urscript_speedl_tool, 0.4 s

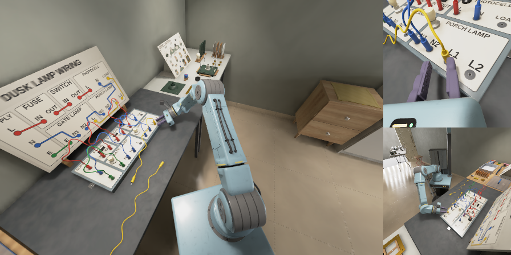R -211 622 587, -87 33 -36, -38 0 92, 27. Base. Camera 677, 0 76 65, 100 0 0

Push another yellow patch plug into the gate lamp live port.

speedl(in_tool([0.041, -0.190, 0.011, 0.52, -0.30, -0.21]), a=5)
rq_move(161)
set_base([0.000, 0.000, 0.000])
